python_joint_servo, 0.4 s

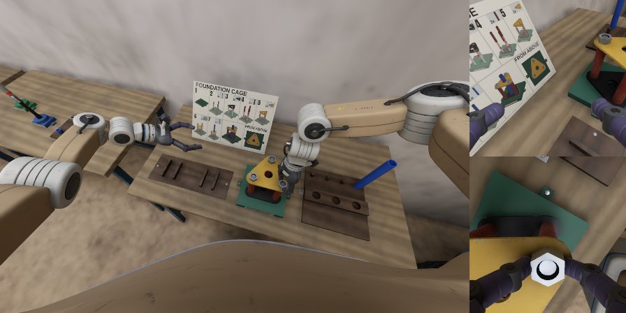R joints 75 26 -107 98 -68 -16 -25, 336 -209 170, -1 -1 -100, -100 -10 1, 23, tips 0 -20 145, 0 20 146. L joints 49 15 -19 33 -72 -4 87, 523 108 253, 25 -83 -50, -96 -28 0, 83, tips 0 50 146, 0 -50 146. Torso joints 730. Base. Head -5 57. Camera 87 -6 774, 54 -5 -84, -9 -100 0
right.servo_j([1.315, 0.456, -1.872, 1.704, -1.194, -0.283, -0.436])
right.gripper.move(0.023)
right.move_thumb(0.000, -0.020, 0.145)
right.move_index(0.000, 0.020, 0.146)
left.servo_j([0.851, 0.258, -0.340, 0.581, -1.265, -0.064, 1.517])
left.gripper.move(0.083)
left.move_thumb(0.000, 0.050, 0.146)
left.move_index(0.000, -0.050, 0.146)
torso.move(0.730)
base.move(0.000, 0.000, 0.000)
head.move(-0.088, 0.996)

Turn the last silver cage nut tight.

right.servo_j([1.261, 0.476, -1.784, 1.697, -1.250, -0.317, 0.387])
right.gripper.move(0.008)
right.move_thumb(0.000, 0.008, 0.131)
right.move_index(0.000, -0.021, 0.123)
left.servo_j([0.850, 0.259, -0.337, 0.586, -1.266, -0.067, 1.520])
head.move(-0.089, 0.994)
